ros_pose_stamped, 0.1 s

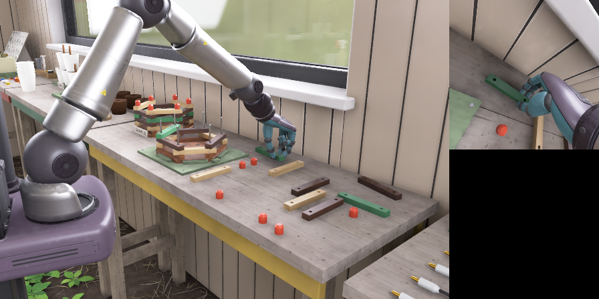R 639 187 24, 0 0 -100, 98 21 0, 15, tips 15 36 125, 22 67 126, 3 66 125, -10 40 66, -22 39 60. Base. Camera 91 -819 422, 34 88 -32, 93 -36 -1
pose: {position: {x: 0.6395, y: 0.1868, z: 0.0241}, orientation: {x: 0.629, y: 0.778, z: 0.001, w: 0.001}}
gripper: {position: 0.0153}
thumb: {thumb_x: 0.0151, thumb_y: 0.0359, thumb_z: 0.1247}
index: {index_x: 0.0218, index_y: 0.0668, index_z: 0.1258}
middle: {middle_x: 0.0029, middle_y: 0.0655, middle_z: 0.1254}
ring: {ring_x: -0.0100, ring_y: 0.0398, ring_z: 0.0663}
little: {little_x: -0.0216, little_y: 0.0392, little_z: 0.0597}
base: {forward: 0.0000, left: 0.0000, turn_left: 0.000}

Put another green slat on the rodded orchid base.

pose: {position: {x: 0.6304, y: 0.1966, z: 0.0622}, orientation: {x: 0.620, y: 0.784, z: -0.001, w: -0.004}}
gripper: {position: 0.0004}
thumb: {thumb_x: 0.0148, thumb_y: 0.0490, thumb_z: 0.1205}
index: {index_x: 0.0219, index_y: 0.0616, index_z: 0.1239}
middle: {middle_x: 0.0035, middle_y: 0.0585, middle_z: 0.1229}
ring: {ring_x: -0.0101, ring_y: 0.0404, ring_z: 0.0663}
little: {little_x: -0.0214, little_y: 0.0393, little_z: 0.0597}
base: {forward: -0.0001, left: 0.0000, turn_left: 0.000}
